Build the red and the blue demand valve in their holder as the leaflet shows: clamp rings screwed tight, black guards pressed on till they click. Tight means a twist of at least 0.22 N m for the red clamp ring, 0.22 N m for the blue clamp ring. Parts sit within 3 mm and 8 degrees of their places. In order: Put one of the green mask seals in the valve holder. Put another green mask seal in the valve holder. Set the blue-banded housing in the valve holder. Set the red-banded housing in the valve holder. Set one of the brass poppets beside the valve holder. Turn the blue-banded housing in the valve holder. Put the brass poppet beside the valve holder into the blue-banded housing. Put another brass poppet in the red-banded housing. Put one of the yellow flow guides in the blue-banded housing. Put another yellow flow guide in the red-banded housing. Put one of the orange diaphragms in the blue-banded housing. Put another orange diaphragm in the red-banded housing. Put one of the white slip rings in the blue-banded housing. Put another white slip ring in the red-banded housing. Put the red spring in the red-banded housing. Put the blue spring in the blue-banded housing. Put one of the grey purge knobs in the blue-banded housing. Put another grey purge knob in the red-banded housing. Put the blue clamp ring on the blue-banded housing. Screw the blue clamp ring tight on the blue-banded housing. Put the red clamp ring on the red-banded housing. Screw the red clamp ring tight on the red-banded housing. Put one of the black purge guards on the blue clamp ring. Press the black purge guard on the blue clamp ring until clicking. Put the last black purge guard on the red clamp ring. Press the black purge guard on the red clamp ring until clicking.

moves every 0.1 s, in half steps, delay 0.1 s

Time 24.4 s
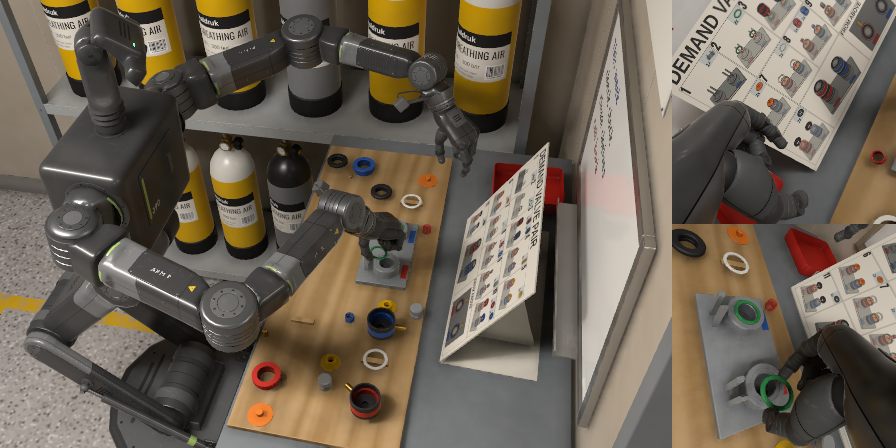C545 R507784514499600500582501557020t515521624i515569625m506544572r490540564l478539558e439739438 L551767561499600500434500575032t515486624i515421625m506457574r491460566l479461560e468716617

L496496498502498498500
R500500498
R498500498
hold
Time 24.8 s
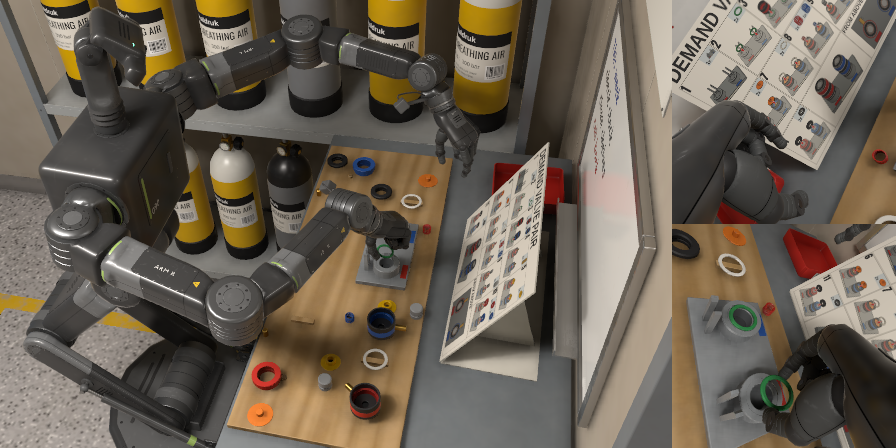C545 R510786516499600500582501557020t515521624i515569625m506544572r490540564l478539558e440740441 L551767561500600500433500575032t515486624i515421625m506457574r491460566l479461560e468716617

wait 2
R496498498 L498496498
hold
R496498498 L496496496
hold
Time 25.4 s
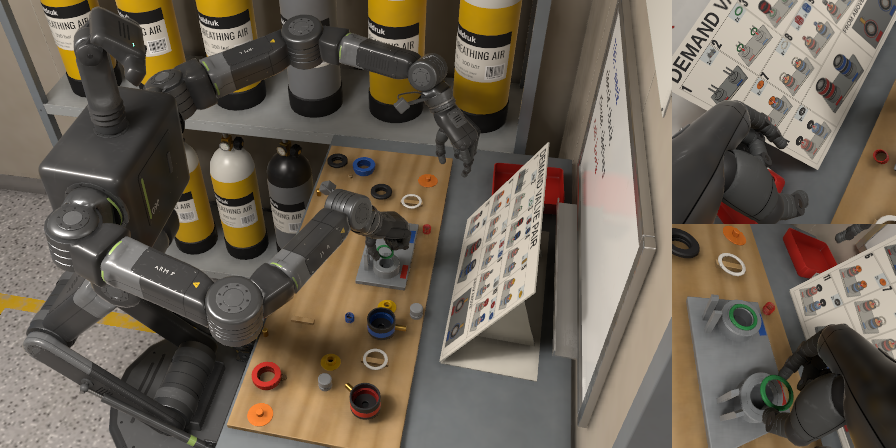C545 R510786516500600500582500557020t515521624i515569625m506544572r490540564l478539558e440740441 L551767561500600500433500575032t515486624i515421625m506457574r491460566l479461560e468716617

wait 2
R500500500
R502504502
R502510502
R500514500
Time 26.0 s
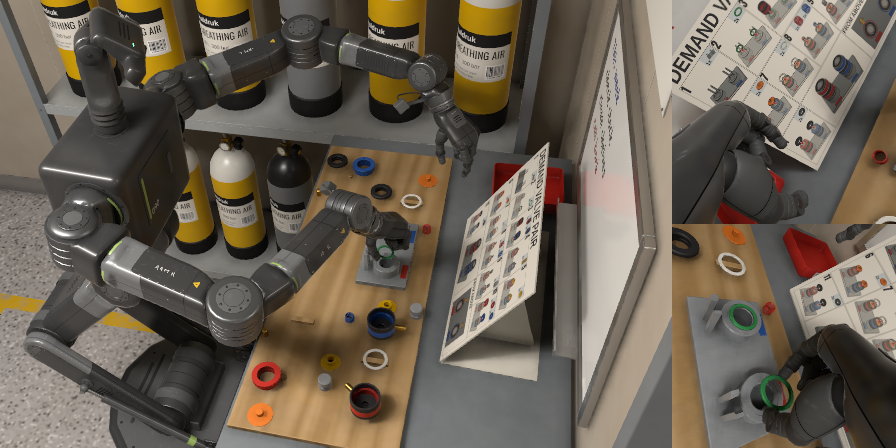C545 R510787516500600500582500557020t515521624i515569625m506544572r490540564l478539558e440741441 L551767561500600500433500575032t515486624i515421625m506457574r491460566l479461560e468715617

R498516500
R496514500
R496512500
R498510498
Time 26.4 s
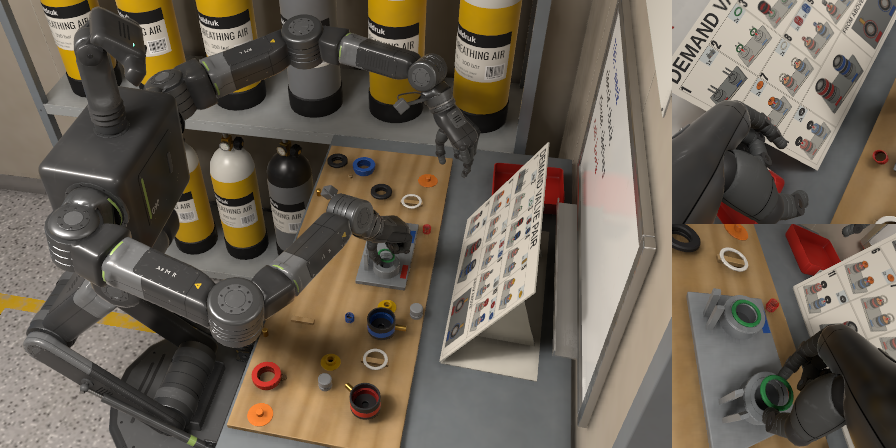C545 R511790516499600500582501557020t515521624i515569625m506544572r490540564l478539558e440742442 L551767561500600500433500575032t515486624i515421625m506457574r491460566l479461560e468715617

R498508498
R498504498
hold
hold
